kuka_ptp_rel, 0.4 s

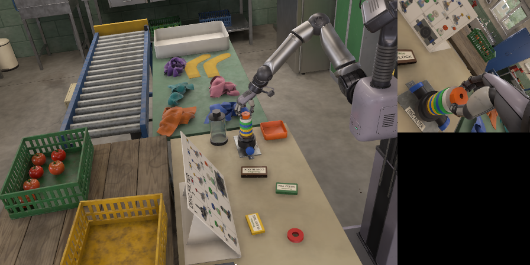R joints 162 39 -5 115 -69 -15 28, 493 -276 173, -1 -1 -100, 99 10 -1, 31, tips 14 17 105, 20 62 105, 5 61 105, -9 34 52. Torso joints 772. Base. Camera 750 1171 1093, -2 -83 -56, -99 10 -10

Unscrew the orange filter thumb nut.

PTP_REL {A1 -19.28, A2 16.63, A3 27.53, A4 -16.54, A5 22.84, A6 -27.27, A7 -62.81}
GRIP(17.6)
SET_thumb({thumb_x -0.3, thumb_y -9.7, thumb_z 1.9})
SET_index({index_x 0.4, index_y 6.4, index_z 0.8})
SET_middle({middle_x 0.8, middle_y 5.2, middle_z 0.8})
SET_ring({ring_x 0.0, ring_y 1.0, ring_z -2.5})
